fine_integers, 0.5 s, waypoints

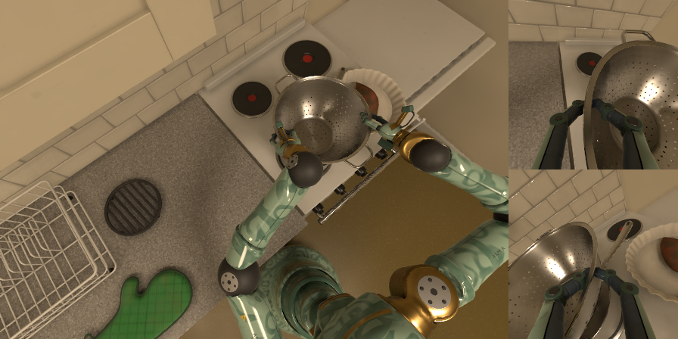R 397 -371 229, 92 -10 -37, -26 -87 -42, 0, tips 0 -5 96, 0 4 96. L 496 -174 229, 70 -32 -64, -29 -95 15, 0, tips 0 5 96, 0 -2 96. Camera 322 31 761, 25 -18 -95, -63 -77 -2
39732,-37090,22892,-23448,6924,-16381,0,0,-498,9594,0,430,9610,49578,-17383,22938,26114,-2933,11818,0,0,512,9561,0,-238,9564

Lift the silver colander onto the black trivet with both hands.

41410,-33401,26630,-23421,6873,-16271,0,0,1951,7692,0,-2663,6728,50571,-13385,26669,26178,-3020,11891,0,0,-1876,7755,0,2667,6799
